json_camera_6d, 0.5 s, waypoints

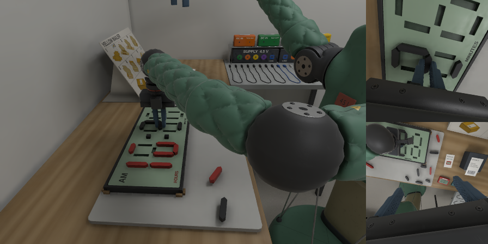R -12 -396 772, 3 87 50, -33 -46 82, 110. L -78 5 810, 3 87 50, 100 1 -8, 13. Camera 450, -3 -87 -50
{"right": {"position": [-0.012, -0.396, 0.772], "rotation": [-0.943, 0.190, -0.275, -0.332, -0.461, 0.823], "gripper": 0.110}, "left": {"position": [-0.078, 0.005, 0.810], "rotation": [0.075, -0.500, 0.863, 0.997, 0.009, -0.082], "gripper": 0.013}}

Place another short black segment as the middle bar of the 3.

{"right": {"position": [-0.012, -0.396, 0.772], "rotation": [-0.943, 0.190, -0.274, -0.333, -0.461, 0.823], "gripper": 0.110}, "left": {"position": [-0.078, 0.006, 0.811], "rotation": [0.075, -0.501, 0.862, 0.997, 0.009, -0.081], "gripper": 0.024}}
